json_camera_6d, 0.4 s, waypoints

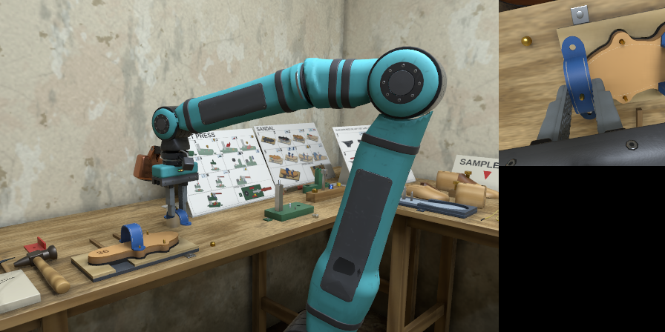R -187 113 1036, 1 98 17, -71 13 -69, 23. Camera 386, 0 -99 -17
{"arm": {"position": [-0.187, 0.113, 1.036], "rotation": [0.701, 0.119, -0.703, -0.713, 0.126, -0.690], "gripper": 0.023}}

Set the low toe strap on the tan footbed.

{"arm": {"position": [-0.203, 0.120, 1.015], "rotation": [0.665, 0.124, -0.736, -0.747, 0.109, -0.656], "gripper": 0.000}}
